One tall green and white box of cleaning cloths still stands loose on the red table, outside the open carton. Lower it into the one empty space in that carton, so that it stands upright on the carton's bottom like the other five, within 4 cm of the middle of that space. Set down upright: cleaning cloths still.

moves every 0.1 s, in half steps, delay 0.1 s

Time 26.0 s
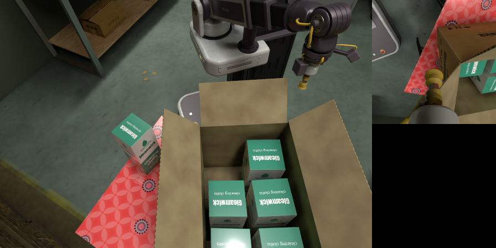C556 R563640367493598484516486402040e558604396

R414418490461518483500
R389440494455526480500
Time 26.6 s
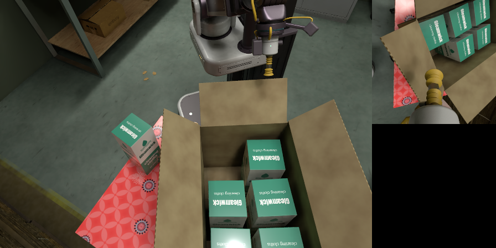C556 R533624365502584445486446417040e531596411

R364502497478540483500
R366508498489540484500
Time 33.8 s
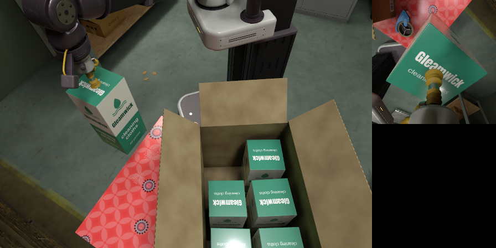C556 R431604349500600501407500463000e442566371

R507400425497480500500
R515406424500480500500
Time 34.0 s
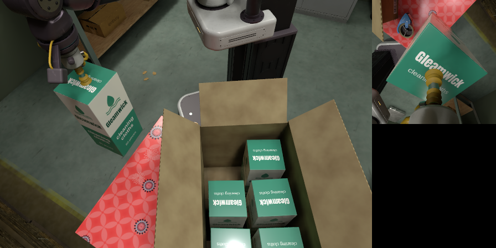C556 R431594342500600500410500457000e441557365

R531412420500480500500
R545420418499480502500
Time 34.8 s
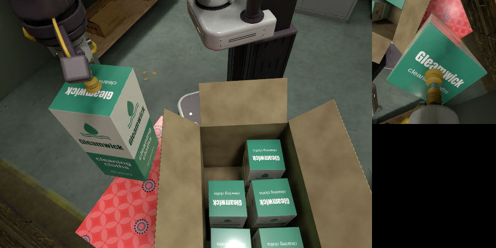C556 R454569313499600497425498434000e459533337

R616492470500482500500
R619504482501484498500
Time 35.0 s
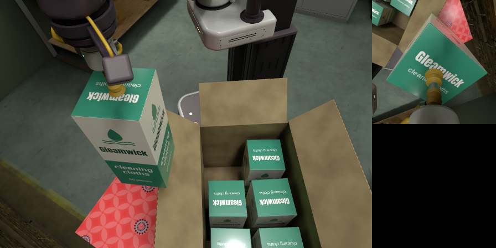C556 R465568309499600497429497429000e468531333

R619520502501486498500
R614528519501486498500
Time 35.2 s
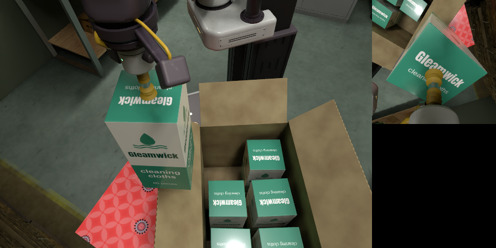C556 R477569307499600497433498426000e478531331

R605538537503488500500
R599544548503490500500
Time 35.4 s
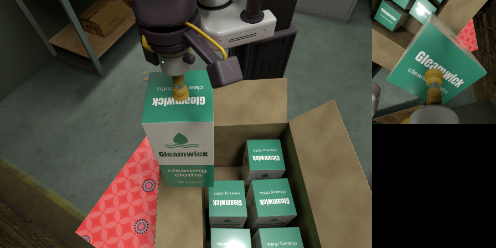C556 R488572310500600498437498423000e488534333

R587552564503494500500
R575556573
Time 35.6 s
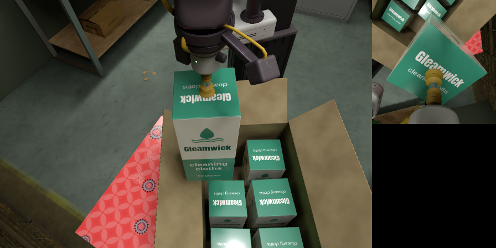C556 R497577314500600499439499421000e497538336

R554556574503500500500
R538556569
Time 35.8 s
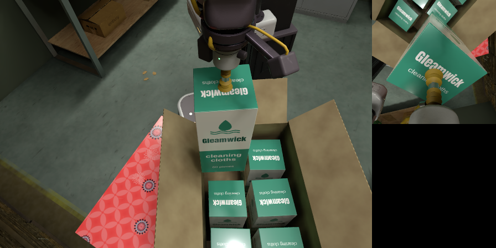C556 R504583322500600499439499420000e504544343

R523554553
R511548536
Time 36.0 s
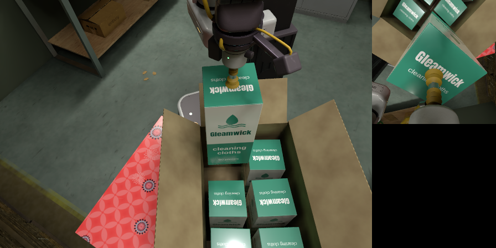C556 R507589328500600500439500420000e507549350

R504536518
R501522506
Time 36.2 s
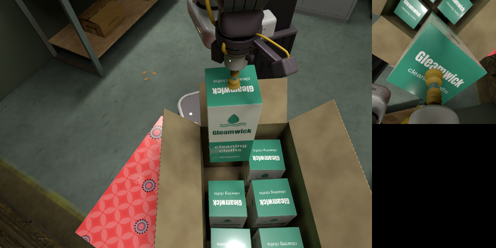C556 R508594331500600500439500421000e508554354

R500508503
hold
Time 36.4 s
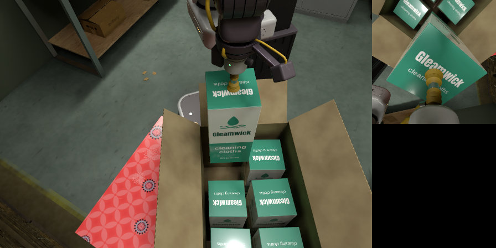C556 R508596331500600500439500421000e509557355

hold
hold
R500496500
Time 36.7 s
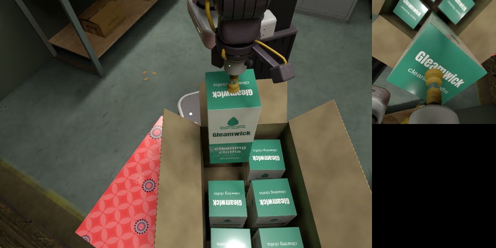C556 R508596332500600500439500420000e509557355

hold
R500500500
R500508500
R497522500
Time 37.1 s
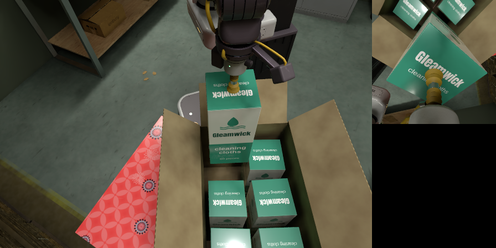C556 R508597331500600500439500420000e509558355

R496540502
R494560501
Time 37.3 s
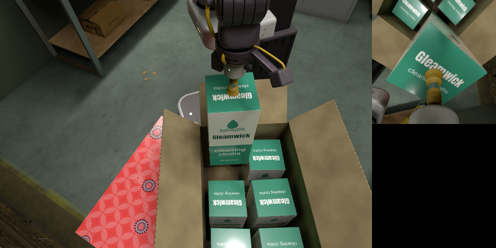C556 R508600331500600500439500420000e508559355

R496580502
R497594500
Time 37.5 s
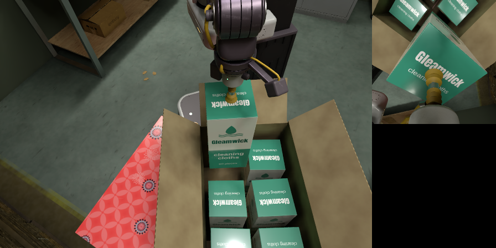C556 R507606331500600500439500420000e508564355

R499602502
R500606500
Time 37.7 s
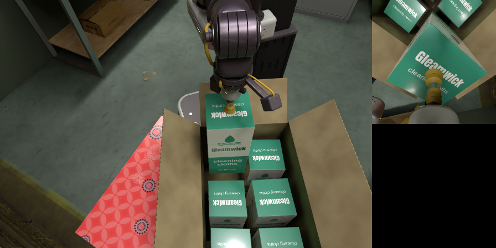C556 R507616331500600500439500420000e508573355

R500608500
R500608500
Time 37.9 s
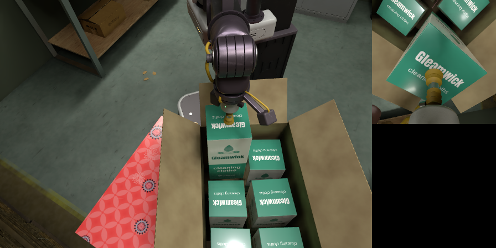C556 R507627331500600500439500420000e508582356

R500608503
R500608503
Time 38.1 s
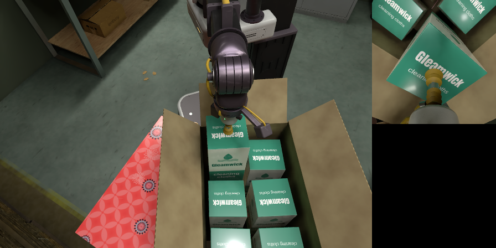C556 R507638331500600500439500420000e508591356

R500606503
R500602500
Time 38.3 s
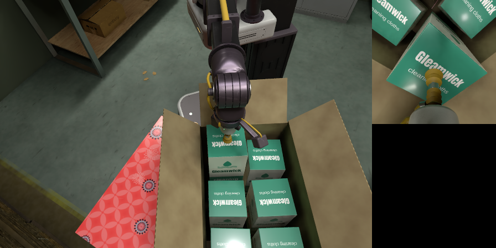C556 R507649332500600500439500420000e508601356

R500594500
R500580500
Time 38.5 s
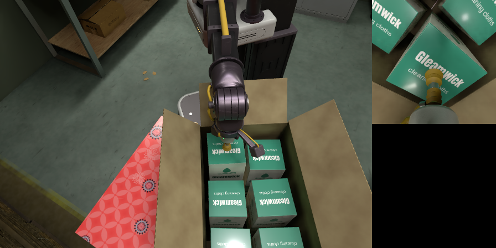C556 R507660331500600500439500420000e508610357

R499564502
R499546502
